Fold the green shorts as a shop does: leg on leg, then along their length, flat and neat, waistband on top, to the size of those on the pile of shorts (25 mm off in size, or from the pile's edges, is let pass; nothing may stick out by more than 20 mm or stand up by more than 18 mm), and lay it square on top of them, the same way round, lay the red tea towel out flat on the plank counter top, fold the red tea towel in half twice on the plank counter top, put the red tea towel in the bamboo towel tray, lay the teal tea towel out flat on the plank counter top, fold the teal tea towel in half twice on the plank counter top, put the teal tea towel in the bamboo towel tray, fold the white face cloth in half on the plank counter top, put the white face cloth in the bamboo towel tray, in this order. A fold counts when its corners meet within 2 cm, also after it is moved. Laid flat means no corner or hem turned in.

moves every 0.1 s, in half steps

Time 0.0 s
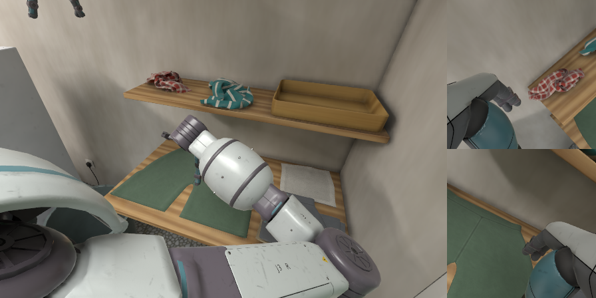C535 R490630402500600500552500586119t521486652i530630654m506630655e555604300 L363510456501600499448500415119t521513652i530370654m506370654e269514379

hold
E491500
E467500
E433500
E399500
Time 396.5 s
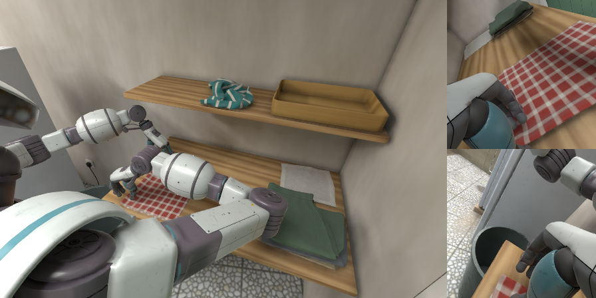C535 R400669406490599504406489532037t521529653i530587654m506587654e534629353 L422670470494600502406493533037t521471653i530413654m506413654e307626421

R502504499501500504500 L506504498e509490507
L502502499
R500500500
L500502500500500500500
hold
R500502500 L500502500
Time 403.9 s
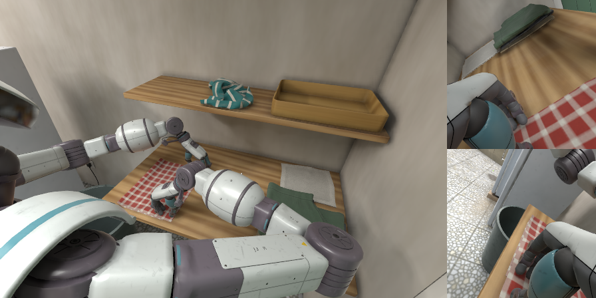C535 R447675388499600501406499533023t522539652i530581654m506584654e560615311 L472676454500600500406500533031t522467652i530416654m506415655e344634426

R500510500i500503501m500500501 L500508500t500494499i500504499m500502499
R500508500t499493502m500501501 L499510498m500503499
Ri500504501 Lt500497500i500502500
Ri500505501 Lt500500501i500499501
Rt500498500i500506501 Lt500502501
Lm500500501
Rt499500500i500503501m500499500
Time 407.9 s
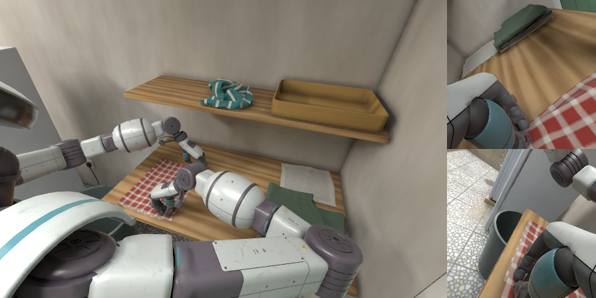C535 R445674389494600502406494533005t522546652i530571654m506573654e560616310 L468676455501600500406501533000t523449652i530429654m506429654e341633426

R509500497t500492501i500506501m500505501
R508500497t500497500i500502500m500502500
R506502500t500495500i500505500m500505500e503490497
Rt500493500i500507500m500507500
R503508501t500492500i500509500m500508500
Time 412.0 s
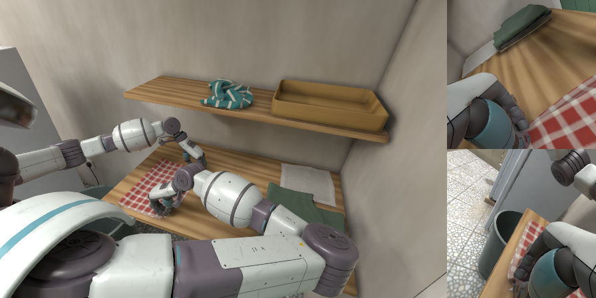C535 R443675389494600502406494533001t522549651i529570653m506571653e559617312 L468676455501600500406501533000t522449652i529429654m506429654e341633426

R498504501 L497504503
R499498503499500498500t501505499m500499500 L497498503499500498500
R499492503i500496499 L497492503499500496500
R498484501499500498500t501505498m500499500 L496486501499500496500
R498480501499500496500i500495499m500498500 L496480499499500496500
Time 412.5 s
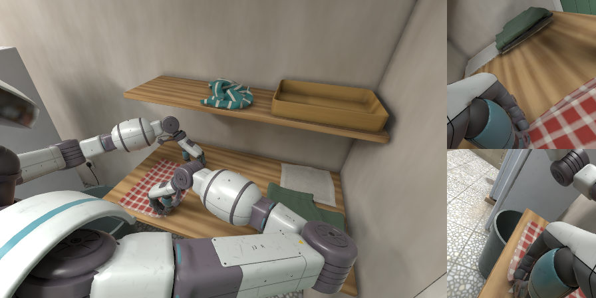C535 R443673390496600502406495533000t522550651i530570653m506570653e559616313 L468674456503600499406503533000t522449652i529429654m506430653e339633426

R498478501t501506499 L497480499499500496500
R496480501499500496500 L498482501498500494500
R496480501t501507498 L498482501498500494500
R496480501499500496500i500494498m500497499 L496480501498500494500
R498482501t500507498i500493498 L496482501
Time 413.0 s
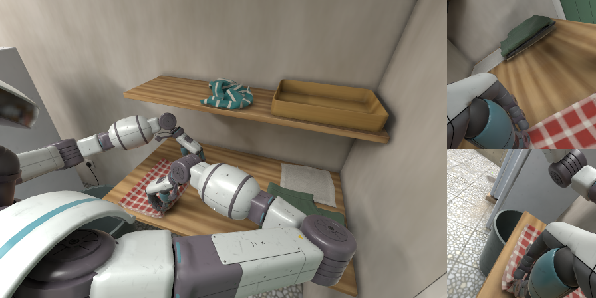C535 R442668390499600501406498533000t522550652i530570654m506569654e559614316 L467669456508600498406508533000t522449652i529429654m506430653e337633425

R498484501 L498486501499500496500
R500488500499500498500 L498488501
R500490500 L498492501
Rt501508497
hold
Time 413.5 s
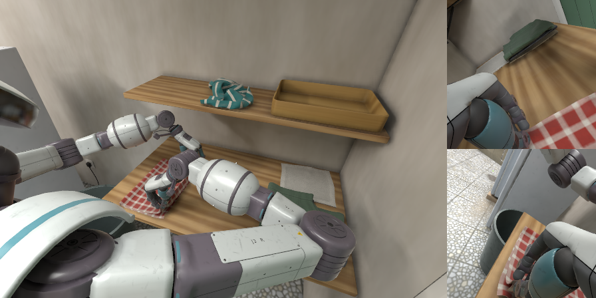C535 R442665390500600500406500533000t522550652i530569654m506568653e559613318 L467666456509600497406510533000t522449652i529429654m506430653e336633426

hold
R496494501 L496494501499500496500
R491488503e497490516 L489488504497500491500
R483480506499500498500 L481482507495500487500
R479476507 L475478509495500485500
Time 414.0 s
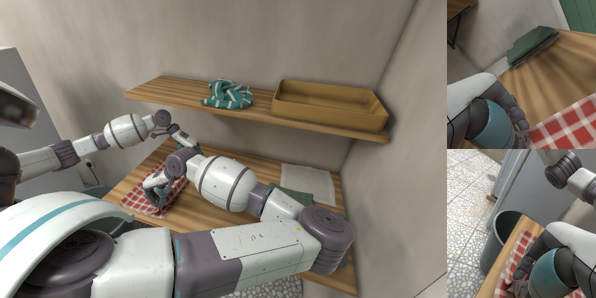C535 R440662390501600500406501533000t522550652i530569654m506568653e558612321 L465663456516599495407517532000t522449652i529429654m506430653e333634425

R474470509 L472470510493500481500
R474468509499500498500 L468470511493500479500
R470468510 L466470512492500477500e461514484
R470468510499500498500 L464470512492500477500
R468468511 L466470512490500478500
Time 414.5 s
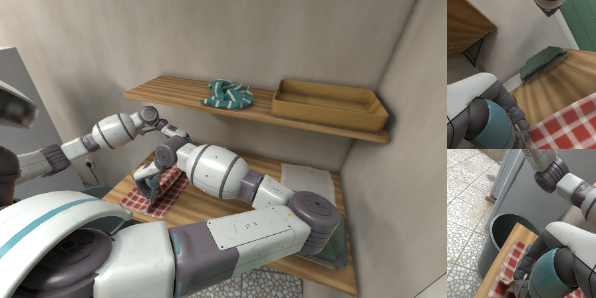C535 R433654393502600500406502533000t522550652i530569654m506568653e555610331 L457655459535593489412536530000t522449652i529429654m506430653e324638421

R470468510499500498500 L465472510491500480500
R468468511499500498500 L466472512493500481500
R468470511499500498500 L464472512494500483500
R466470512499500498500 L464472512494500483500
R467470514499500498500 L463472511495502485500
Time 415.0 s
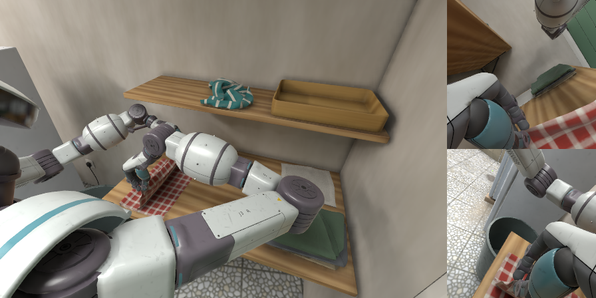C535 R424646396504600499406504533000t522550652i530569654m506568653e549607342 L448647462549585483419552528000t523449652i529429654m506430653e316642416

R466470512499500498500e476480546 L465472510495502487500
R466470512 L466470512495500487500e478500493
R466470512499500498500 L464472512494500487500
R464470512 L462472513495500487500
R464472512499500498500 L462476513495500487500
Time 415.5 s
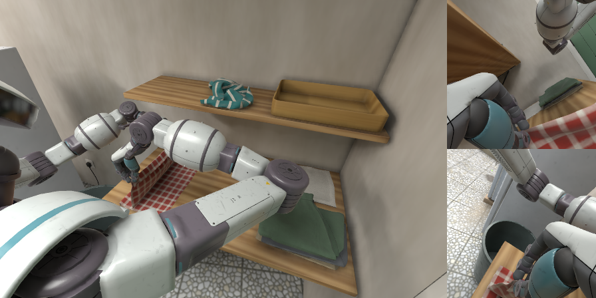C535 R415638399505600498406506533000t522550652i530569654m506568653e543603354 L439639465559578480426562526000t523449652i529429654m506430653e311643414

R464476512 L462478513495500487500
R462478513 L462482513494500487500
R462480513499500498500 L462482513495500487500
R462482513 L460484514497500491500
R460486514 L460486514498500494500e480494496
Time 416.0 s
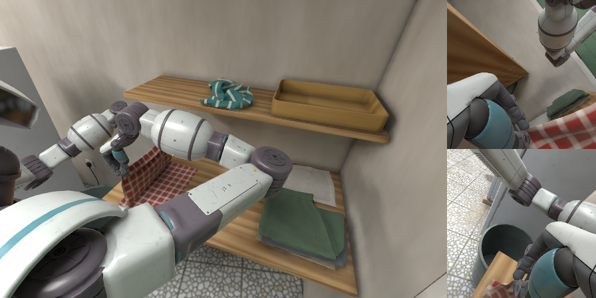C535 R405632402507600497406507533000t521550652i530569654m506568653e534599365 L429634469567571477433571523000t523449652i529429654m506430653e307646410

R460486514e469488534 L460486514499502496500
R460486514e468486535 L460488514499502496500
R458488514e465486533 L458488514
R458490513 L458490514499500498500
R457488515 L457488515499500498500
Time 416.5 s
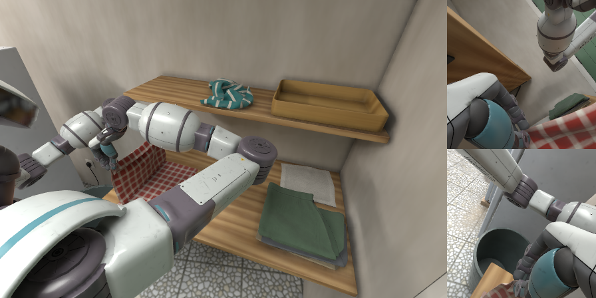C535 R395629406507600497406507533000t521550652i530569654m506568653e525596374 L419631472569569476435573523000t523449652i529429654m506430653e302643410

R456492513 L456494513497500499500
R460494514 L460492514
R464496512 L464496512499500498500
R474496509 L474498509499500498500
R481498507 L481500507499500498500
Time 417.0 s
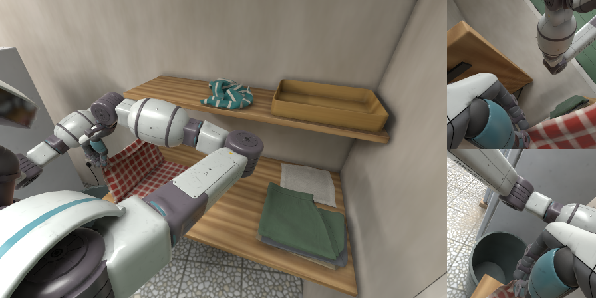C535 R386628409507600497406507533000t521550652i530569654m506568653e516595381 L410629475570567476436574522000t523449652i529429654m506430653e299643408

R491498503 L491498503
hold
hold
R500500500
hold
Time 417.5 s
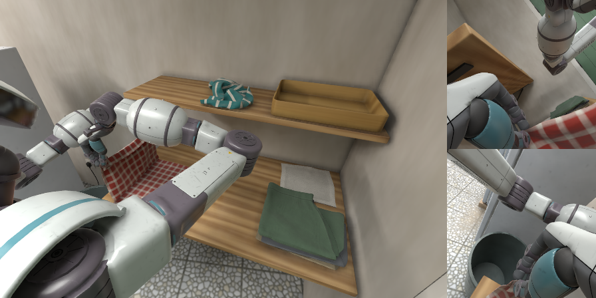C535 R385628409507600498406507533000t521550652i530569654m506568653e515595382 L409629476570567476437574522000t523449652i529429654m506430653e298642408

hold
hold
hold
hold
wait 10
R494510502 L494510502
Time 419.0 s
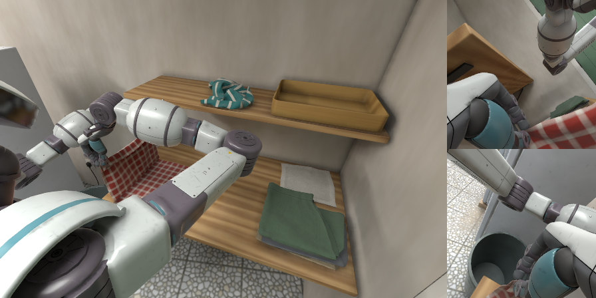C535 R385628410507600498406507533000t521550652i530569654m506568653e515595382 L409629476570567476437574522000t523449652i529429654m506430653e299642408

R488520502 L489520504
R482530504 L483530506e492504494
R481532507 L481532507e490504495
R485528505e489508506 L487528505e494504496
R494516500 L494518502
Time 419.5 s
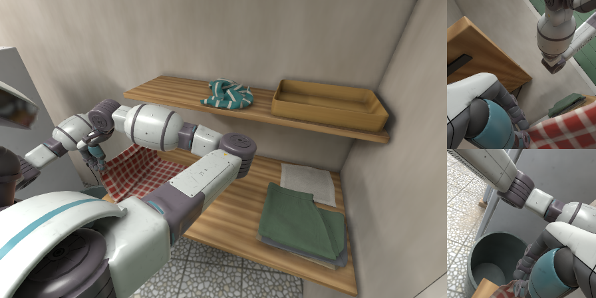C535 R381635411507600497406507533000t521550652i530569654m506568653e512599383 L405636477570567476437574522000t523449652i529429654m506430653e297644407

R511502496 L509502497
R526494489 L525492491
R540484486 L540484486
R547482484 L549484483
R551484482 L551486482
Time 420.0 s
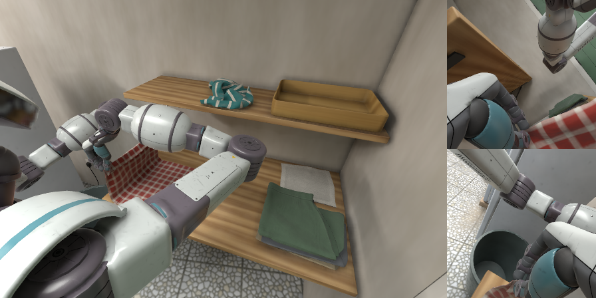C535 R388633408506600498406507533000t522550652i530569654m506568653e518598379 L412634475570567476437574522000t523449652i529429654m506430653e300645408

R550490485 L549490483e517502507
R545498484500500500500 L545496484e515500507
R543502485501500502500 L543500485501500502500
R543506485 L543506485
R544510487499500503500 L543510485501500502500
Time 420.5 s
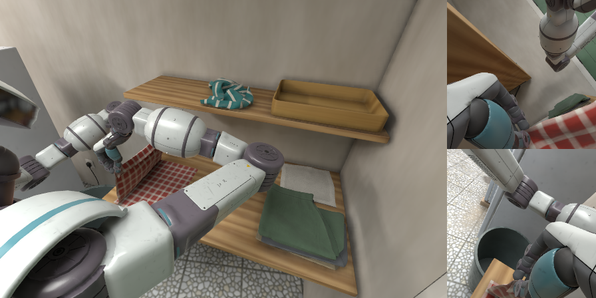C535 R401632404505600499406505533000t522550652i530569654m506568653e529599370 L426634470569568476436573522000t523449652i529429654m506430653e304646409

R542512486 L542514486
R542514486501500502500e539506459 L542512486501500502500
R540514486501500502500 L540514486501500504500
R540516486 L540514486502500506500
R538518487499500503500 L538516487503498509500e510490511
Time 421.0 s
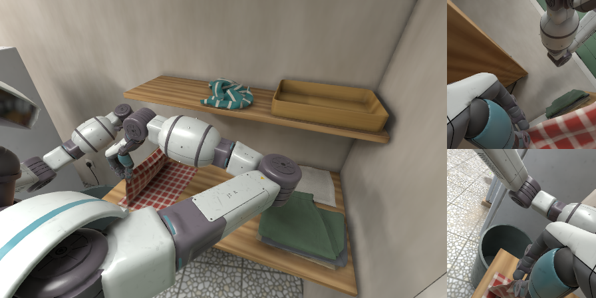C535 R411636400503600499406504533000t522550652i530569654m506568653e539602359 L436638466566571476433571523000t523449652i529429654m506430653e310648410

R538522487 L538518489506498513500
R536524488501500502500 L538520489508500516500
R536526488 L540524486506500517500
R536530488501500502500 L536526488506500517500
R534530488 L534528488506500517500
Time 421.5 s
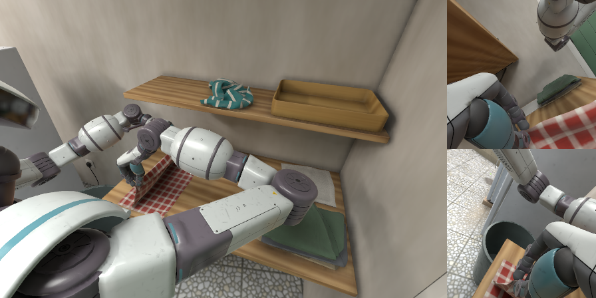C535 R421643397501600499406501533000t522550652i530569654m506568653e547606347 L445644463555581481423559527000t523449652i529429654m506430653e314644414

R530532489501500502500 L532530489506500517500
R528532490501500502500 L530530489506500517500
R526536491e520510461 L528532490507498519500
R525536491 L530532489508500523500
R523536492 L528532490509500525500e521470523
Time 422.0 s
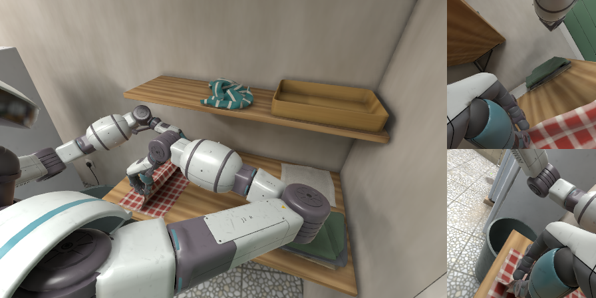C535 R427651395500600500405500533000t522550652i530569654m506568653e552609337 L452652461542590485415544529000t523449652i529429654m506430653e319641418

R523538492 L526536491509500525500
R521540493 L523538494509498525500
R519542493 L523540492509500525500
R515542495 L521540493509500525500
R513542495 L519538493509500525500
